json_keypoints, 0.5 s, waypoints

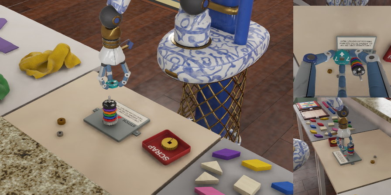R 449 -53 120, 1 -1 -100, 50 87 0, 42, tips 0 -29 146, 25 14 146, -25 15 146. Base. Camera 1387 925 980, -62 -54 -56, -66 75 2
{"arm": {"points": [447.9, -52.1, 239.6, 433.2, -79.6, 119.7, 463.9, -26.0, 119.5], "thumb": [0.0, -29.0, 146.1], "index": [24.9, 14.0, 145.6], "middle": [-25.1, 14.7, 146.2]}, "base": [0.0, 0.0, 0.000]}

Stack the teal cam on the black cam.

{"arm": {"points": [517.0, 4.7, 269.6, 506.9, -15.7, 149.4, 529.8, 25.1, 149.7], "thumb": [0.0, -13.6, 140.7], "index": [5.8, 3.3, 137.1], "middle": [-4.6, 2.6, 136.6]}, "base": [-0.1, 0.0, 0.000]}
